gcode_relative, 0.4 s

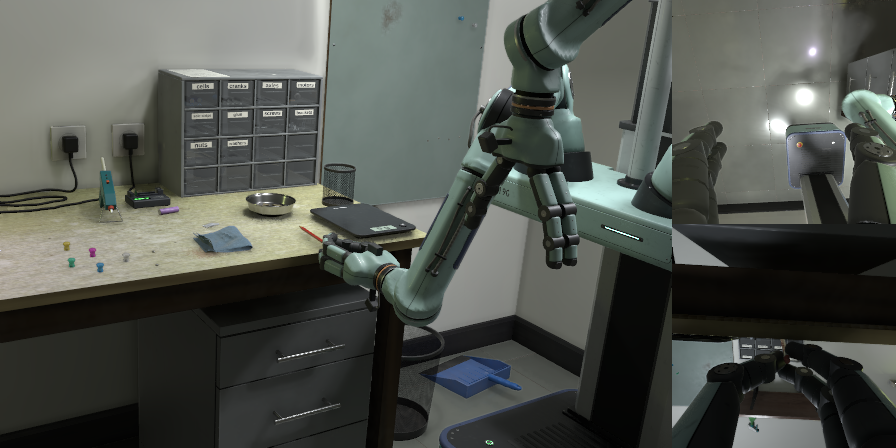R 569 -259 22, 0 -100 3, 100 0 1, 0, tips 0 -8 176, 15 10 177, -15 3 175. L 580 235 199, 0 0 -100, 0 -100 0, 152, tips 0 92 177, 15 -91 178, -15 -91 178. Camera 1405 999 532, -53 -80 -29, -84 54 6

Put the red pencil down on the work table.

T1 G91 G1 X0.5 Y-0.1 Z-9.7
